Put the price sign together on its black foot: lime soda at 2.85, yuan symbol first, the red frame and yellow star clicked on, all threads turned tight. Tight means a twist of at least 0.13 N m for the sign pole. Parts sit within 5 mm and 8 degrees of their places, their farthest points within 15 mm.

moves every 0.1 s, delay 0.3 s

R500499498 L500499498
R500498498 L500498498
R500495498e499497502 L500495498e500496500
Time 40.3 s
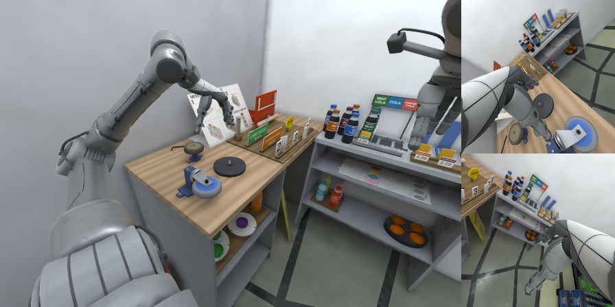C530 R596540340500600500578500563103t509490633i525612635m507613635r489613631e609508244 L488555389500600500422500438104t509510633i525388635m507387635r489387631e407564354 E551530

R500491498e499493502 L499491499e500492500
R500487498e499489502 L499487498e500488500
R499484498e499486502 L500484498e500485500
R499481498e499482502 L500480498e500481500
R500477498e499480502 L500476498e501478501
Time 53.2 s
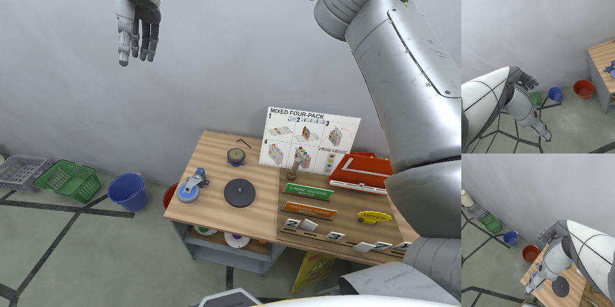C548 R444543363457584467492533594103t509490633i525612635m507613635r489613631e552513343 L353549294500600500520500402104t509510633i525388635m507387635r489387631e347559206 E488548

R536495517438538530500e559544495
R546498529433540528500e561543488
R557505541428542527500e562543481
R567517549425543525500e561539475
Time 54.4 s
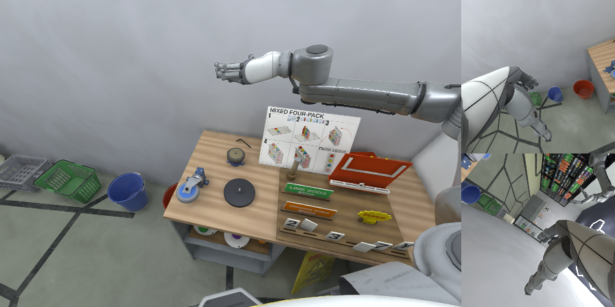C548 R510570402454522586412502453103t509490633i525612635m506613635r489613631e624554320 L352548294500600500520500402104t509510633i525388635m507387635r489387631e346559206 E488548

R573568463455542510500
R564557458462538507500
R553546458468533504500
R542535463475527502500
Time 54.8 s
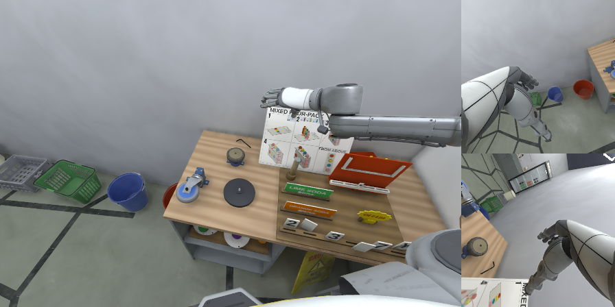C548 R549608396491583555412468535103t509490633i525612635m506613635r489613631e638552302 L352548294500600500520500402104t509510633i525388635m507387635r489387631e346558206 E488548

R531525469481521501500
R520515479488514500500
R510507489494507500500
R503502496
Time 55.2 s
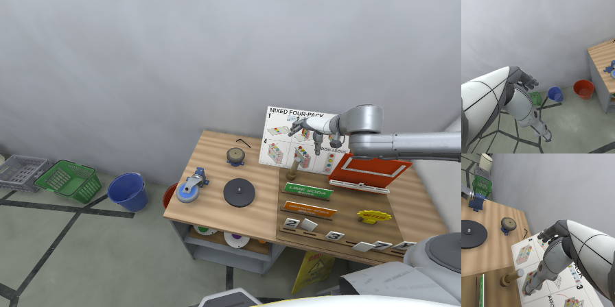C548 R573629377500599511444491582103t509490633i525612635m506613635r489613631e643547292 L352548295500600500520500402104t509510633i525388635m507387635r489387631e346558207 E488548

hold
hold
hold
R501499498
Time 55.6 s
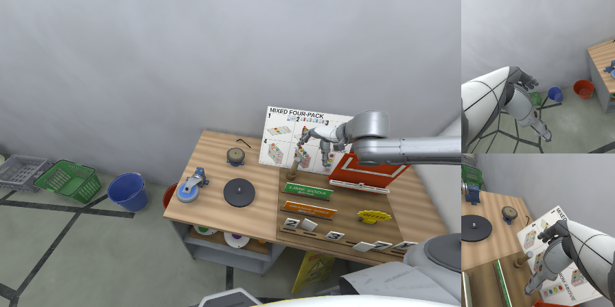C548 R578634371499600500455500589103t509490633i525612635m506613635r489613631e644545290 L352548295500600500520500402104t509510633i525388635m507387635r489387631e346558207 E488548

hold
R501498498
hold
R500499499
hold
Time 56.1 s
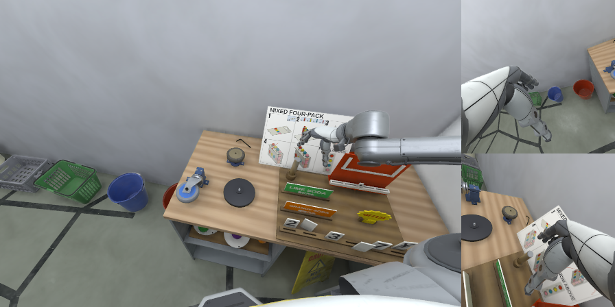C548 R578634371500600500455500589103t509490633i525612635m506613635r489613631e644545290 L352548295500600500520500402104t509510633i525388635m507387635r489387631e346558207 E488548

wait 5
R499505506t500501500i500499500m500499500r500499500
R497512514t501504501i500496501m500495500r500495500
R496519523t501507501i500493501m500492500r500492500
R495524528t502510500i500490500m500490500r500490500
